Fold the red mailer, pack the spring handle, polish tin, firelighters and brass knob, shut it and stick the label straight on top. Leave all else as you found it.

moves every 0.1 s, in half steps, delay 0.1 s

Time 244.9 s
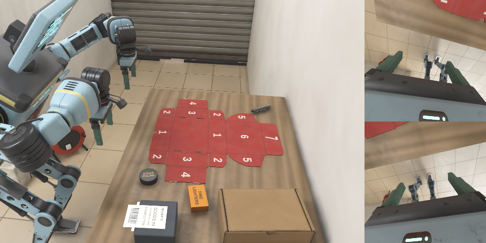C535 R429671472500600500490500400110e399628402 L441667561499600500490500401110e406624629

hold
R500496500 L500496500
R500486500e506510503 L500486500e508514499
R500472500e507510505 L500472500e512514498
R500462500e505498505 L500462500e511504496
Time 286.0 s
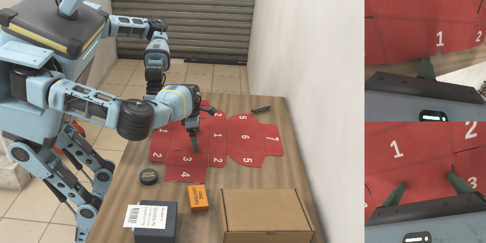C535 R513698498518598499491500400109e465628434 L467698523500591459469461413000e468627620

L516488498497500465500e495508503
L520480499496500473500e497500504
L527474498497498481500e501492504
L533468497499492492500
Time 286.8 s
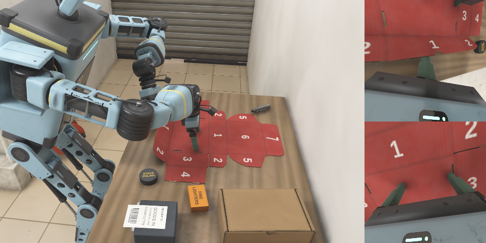C535 R513698498518598499491500400109e465628434 L472688522526587457464468413000e468626621

hold
hold
L529490496499488504500
L551480495499476508500
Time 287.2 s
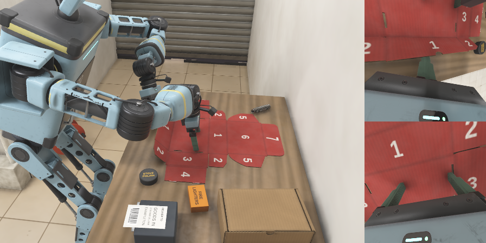C535 R513698498518598499491500400109e465628434 L473688522526587458464468412000e468626621

L564484507502472512500
L567498524508474517500
L572504535513486520500e504470501
L571506539515496522500e506466499
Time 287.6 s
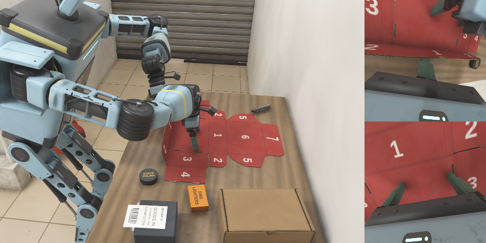C535 R513698498518598499491500400109e465628434 L483686524525590465484468407000e469623620

L565512536513500522500
L554520532511502522500
R496544497 L536514519
L511506508503500505500
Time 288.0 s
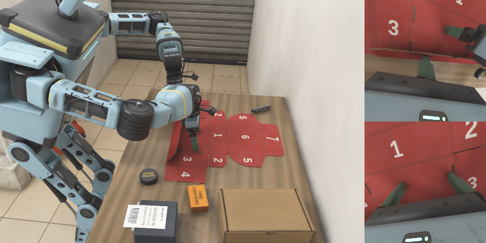C535 R513698498518598499491500400109e465628434 L495688531509596474489475404000e470619619

L469494516506500501500
L433486533510500499500
L423498553512498498500e478486541
L438516568512498498500e470492550
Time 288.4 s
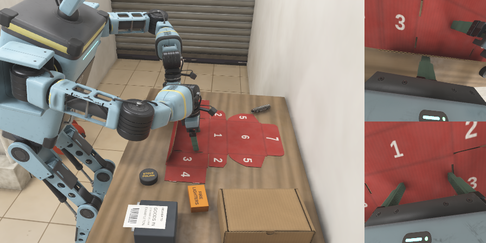C535 R513698498518598499491500400109e465628434 L488686535508597478489479403000e469617622

L460528583509500495500e456502564
L477530586505500491500e447506569
L492520555
hold
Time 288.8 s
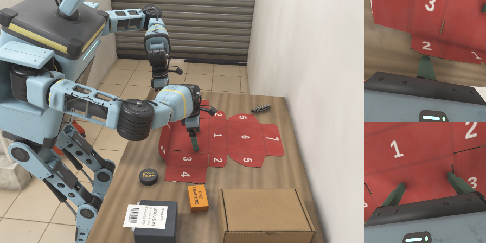C535 R513698498518598499491500400109e465628434 L478690552513598484489486402000e460617635

hold
hold
L540508506
L574510509499500504500
